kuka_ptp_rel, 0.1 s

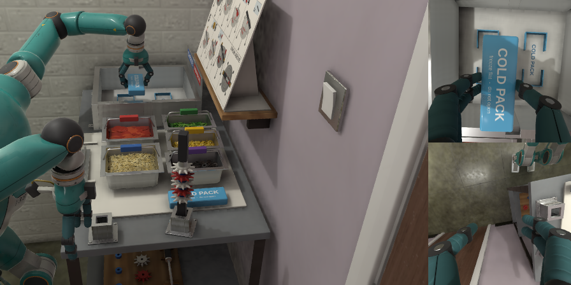R joints 114 108 -62 128 -64 97 140, 364 -328 989, 0 0 -100, 0 100 0, 77, tips 0 -47 146, 12 46 147, -12 46 147. L joints 139 113 -101 109 -87 104 29, 403 511 972, -4 25 -97, 99 13 -1, 52, tips 0 33 148, 12 -36 148, -12 -36 148. Torso joints 373. Base. Camera 571 -1018 1631, 7 86 -51, 100 -5 5

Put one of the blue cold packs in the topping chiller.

R: GRIP(76.5)
L: PTP_REL {A1 5.23, A2 1.09, A3 -8.08, A4 -1.17, A5 -2.28, A6 -2.58, A7 -1.93}
L: GRIP(37.3)
